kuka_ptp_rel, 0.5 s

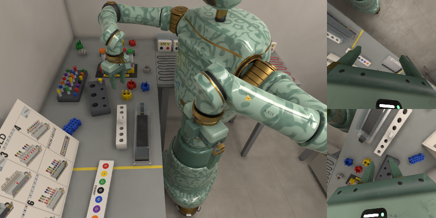R joints 96 40 -84 116 -126 118 -76, 401 -147 210, 0 -1 -100, 92 40 0, 40. L joints 136 70 -108 119 158 -127 95, 355 330 327, 1 0 -100, 0 100 0, 110. Torso joints 402. Base. Camera 619 559 805, -38 -59 -72, -87 50 5

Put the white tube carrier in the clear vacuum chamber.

R: PTP_REL {A1 -4.58, A2 -6.62, A3 0.66, A4 -5.56, A5 -5.41, A6 0.17, A7 21.10}
